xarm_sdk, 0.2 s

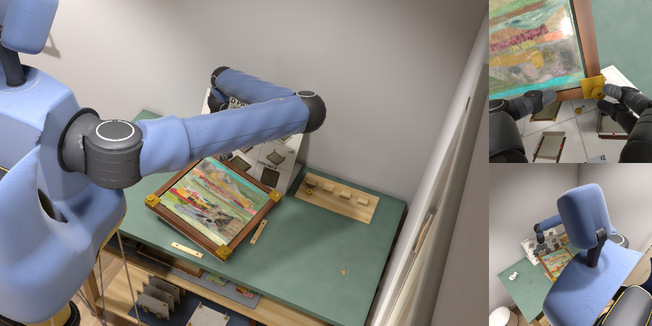R 736 -162 104, 3 4 -100, 47 88 5, 72, tips 0 -34 159, 15 62 163, -15 58 164. Base. Camera -649 -860 1571, 66 28 -70, 43 -90 5
arm.set_servo_cartesian([736.5, -161.5, 104.0, 177.1, 0.5, 151.7])
arm.set_gripper_position(401)
arm.move_thumb(0.0, -34.5, 159.4)
arm.move_index(15.2, 62.1, 163.0)
arm.move_middle(-15.2, 57.6, 163.8)
base.move(0.0, 0.0, 0.0)

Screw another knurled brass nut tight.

arm.set_servo_cartesian([728.8, -177.3, 100.1, 178.2, 0.6, 151.3])
arm.set_gripper_position(297)
arm.move_thumb(0.0, -34.6, 158.0)
arm.move_index(15.2, 11.7, 146.3)
arm.move_middle(-15.2, 12.7, 148.1)
base.move(-0.1, 0.0, 0.1)
